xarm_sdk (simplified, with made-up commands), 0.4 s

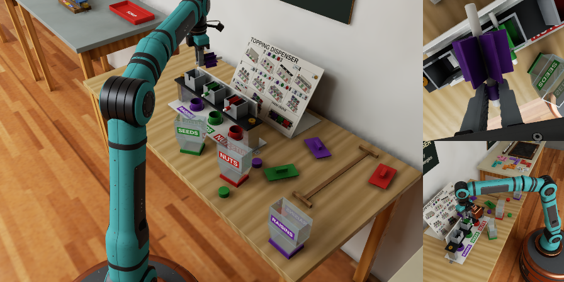R 644 460 289, 0 0 -100, -21 -98 0, 15. Base. Camera -52 -683 1000, 41 65 -64, 83 -56 -4
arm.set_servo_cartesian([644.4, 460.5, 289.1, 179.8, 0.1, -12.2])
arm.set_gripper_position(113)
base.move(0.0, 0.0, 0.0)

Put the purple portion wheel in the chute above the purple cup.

arm.set_servo_cartesian([630.9, 546.7, 254.5, 180.2, 0.1, 3.0])
arm.set_gripper_position(0)
